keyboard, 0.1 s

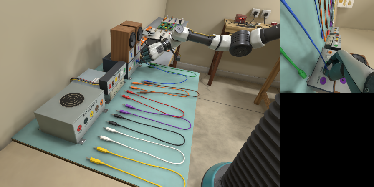R 30 410 868, -79 56 23, -32 -7 -94, 0, tips 17 37 123, 17 56 125, 7 45 63, -10 42 56, -22 42 51. Base. Camera 464, 4 59 81, 100 -6 0

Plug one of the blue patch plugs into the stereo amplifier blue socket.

> d2 s1 thumb -3 -14 9 index -3 14 10
